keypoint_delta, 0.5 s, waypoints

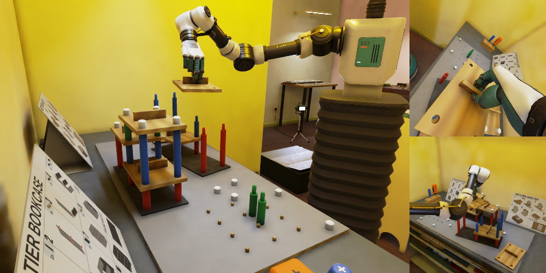R -33 98 1043, -6 100 2, 33 4 -94, 6, tips 15 36 124, 24 58 125, 5 56 125, -10 43 56, -22 42 51. Base. Camera 450, 0 30 96, 100 -1 0

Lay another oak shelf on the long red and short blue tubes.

R507598495509501488516499505t500524490i498489495m500488493r500499500l500500500 B500500500
